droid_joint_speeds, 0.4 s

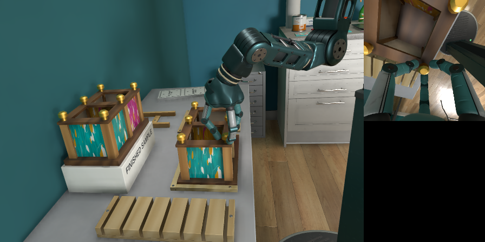R joints -98 9 100 -29 -82 -134, 74 394 155, 0 -1 -100, -64 -77 1, 28, tips 0 -23 152, 19 11 152, -19 11 152. Torso joints 833. Base. Camera -560 735 525, 86 -30 -40, -37 -92 -11

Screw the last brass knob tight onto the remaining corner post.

[0.01, -0.01, 0.01, 0.04, 0.03, -0.07, 0.95, 0.000, 0.011, -0.008, -0.016, -0.012, -0.008, 0.014, -0.007, -0.009, 0.000, 0.000, 0.000, 0.000]
